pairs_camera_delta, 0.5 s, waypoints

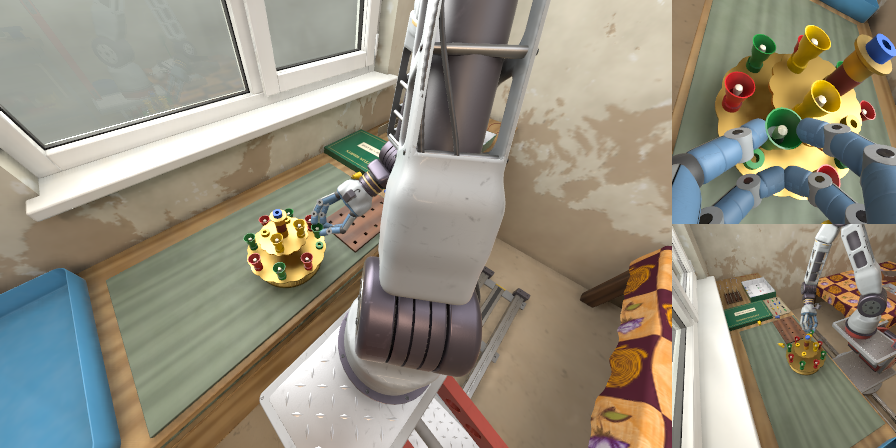R -35 2 597, -73 59 35, -61 -79 8, 18, tips 18 -17 148, 18 17 147, -18 5 142, -18 -5 142. Base. Head -43 49. Camera 617, 0 -65 -76

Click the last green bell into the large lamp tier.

position x=+2 y=+17 z=+30 rotation rx=+0.0 ry=+0.6 rz=-0.5 grip=-15 thumb thumb_x=+0 thumb_y=+21 thumb_z=-9 index index_x=+3 index_y=-32 index_z=-19 middle middle_x=+0 middle_y=-16 middle_z=-9 ring ring_x=+0 ring_y=+16 ring_z=-9 | base forward=+0 left=+0 turn_left=+0.0
